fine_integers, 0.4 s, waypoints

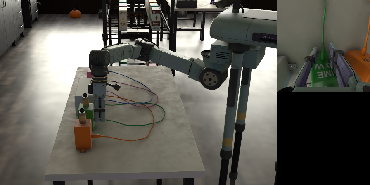R 581 435 53, -9 20 -98, -49 84 22, 30. Base. Camera -204 1655 793, 41 -82 -40, -90 -44 0
58124,43467,5251,8050,-29838,-3439,2966,0,0,0

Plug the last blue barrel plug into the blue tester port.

56533,41838,8294,8076,-29904,-3034,2969,0,-2,0
